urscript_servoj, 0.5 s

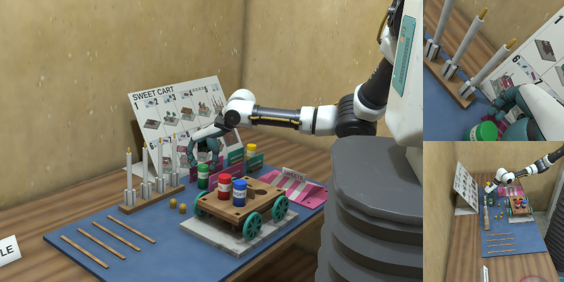R joints 7 38 81 31 -53 11, 469 -509 89, 0 0 -100, 97 -25 0, 44, tips 15 18 124, 24 77 125, 6 77 125, -10 40 66, -22 39 59. Torso joints 448. Base. Camera 219 711 617, 17 -92 -34, -98 -20 3
servoj([0.1188, 0.6615, 1.4126, 0.5351, -0.9287, 0.1969])
rq_move(138)
set_thumb([0.015, 0.018, 0.124])
set_index([0.024, 0.077, 0.125])
set_middle([0.006, 0.077, 0.125])
set_ring([-0.010, 0.040, 0.066])
set_little([-0.022, 0.039, 0.059])
set_torso([0.448])
set_base([0.000, 0.000, 0.0000])

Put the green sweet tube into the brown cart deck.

servoj([0.1244, 0.6455, 1.3870, 0.5265, -0.9093, 0.1826])
rq_move(166)
set_thumb([0.015, 0.023, 0.124])
set_index([0.024, 0.070, 0.126])
set_middle([0.006, 0.071, 0.125])
set_ring([-0.010, 0.041, 0.066])
set_little([-0.021, 0.039, 0.059])
set_base([0.000, 0.000, -0.0002])
